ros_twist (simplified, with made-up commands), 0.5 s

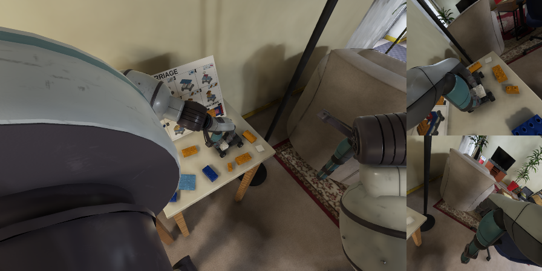R 595 73 1000, 0 0 -100, 100 0 0, 119, tips 21 -14 152, 30 130 154, 6 130 155. L 447 403 808, 4 0 -100, -100 -3 -4, 25, tips 21 -36 153, 29 -81 154, 6 -82 154. Base. Head 58 53. Camera 143 62 1454, 31 51 -80, 85 -52 0

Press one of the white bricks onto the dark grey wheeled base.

right_twist: {linear: {x: 0.000, y: 0.000, z: 0.000}, angular: {x: 0.00, y: 0.00, z: 0.00}}
right_gripper: {position: 0.119}
right_thumb: {thumb_x: 0.000, thumb_y: 0.000, thumb_z: 0.000}
right_index: {index_x: 0.000, index_y: 0.000, index_z: 0.000}
right_middle: {middle_x: 0.000, middle_y: 0.000, middle_z: 0.000}
left_twist: {linear: {x: 0.001, y: 0.000, z: -0.014}, angular: {x: 0.00, y: 0.00, z: 0.00}}
left_gripper: {position: 0.011}
left_thumb: {thumb_x: 0.000, thumb_y: 0.000, thumb_z: 0.000}
left_index: {index_x: 0.000, index_y: 0.000, index_z: 0.000}
left_middle: {middle_x: 0.000, middle_y: 0.000, middle_z: 0.000}
cmd_vel: {linear: {x: 0.000, y: 0.000}, angular: {z: 0.000}}
head: {pan: 0.00, tilt: 0.00}
